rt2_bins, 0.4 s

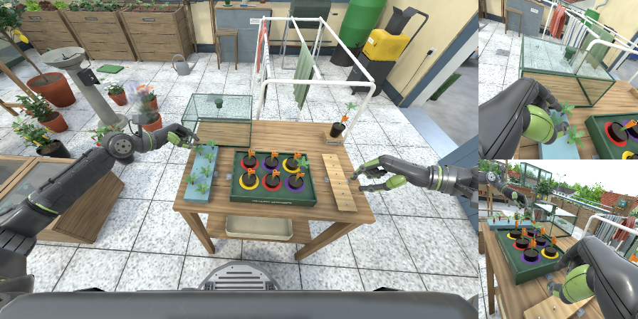R 353 -347 121, 2 57 -82, 75 53 39, 10, tips 15 29 124, 15 65 125, 6 43 74, -10 40 66, -21 39 59. L 522 154 113, 0 -82 -57, -100 -1 1, 9, tips 15 -30 124, 15 -64 125, 6 -44 74, -9 -40 65, -22 -39 59. Base. Head 0 52. Camera 97 -1 550, 62 0 -78, 0 -100 0

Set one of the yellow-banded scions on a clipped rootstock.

0 128 128 128 128 128 128 231 128 128 128 128 128 128 128 128 128 128 128 128 128 128 128 137 151 83 128 128 128 231 128 128 128 128 128 128 128 128 128 128 128 128 128 128 128 128 128 128 128 128
